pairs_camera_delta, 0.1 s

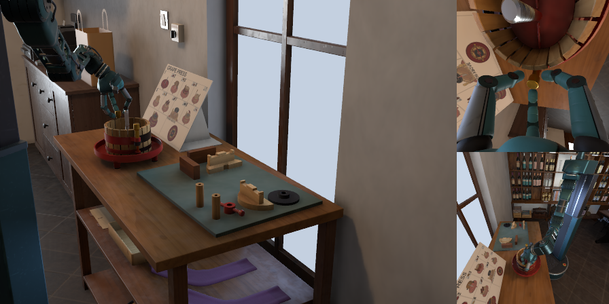R -419 -154 1943, 15 85 51, -99 8 15, 35, tips 0 -26 152, 23 13 152, -22 13 152. Base. Camera 678, 0 -94 -34

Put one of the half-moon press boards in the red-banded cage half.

position x=+0 y=-8 z=-3 grip=+1 thumb thumb_x=+0 thumb_y=+0 thumb_z=+0 index index_x=+0 index_y=+0 index_z=+0 middle middle_x=+0 middle_y=+0 middle_z=+0 | base forward=+0 left=+0 turn_left=+0.0
